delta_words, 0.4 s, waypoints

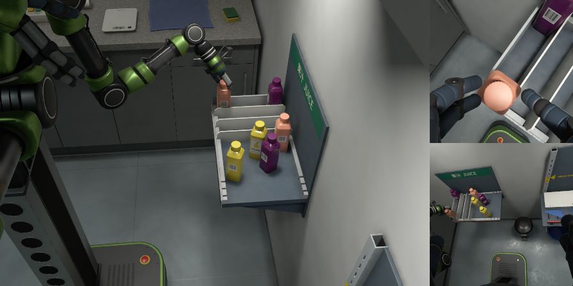R -234 386 590, 61 75 26, 20 17 -97, 126, tips 0 -75 146, 12 74 147, -12 74 147. L 33 1007 1264, 31 92 25, 57 3 -82, 44, tips 0 31 145, 12 -30 146, -12 -30 146. Base. Camera 2090, 0 73 69, 100 0 0

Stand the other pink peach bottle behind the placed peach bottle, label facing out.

R right 0 tipaway 0 L right 2 up 31 near 2 close 1t500500500i500500500m500501500 B501500499
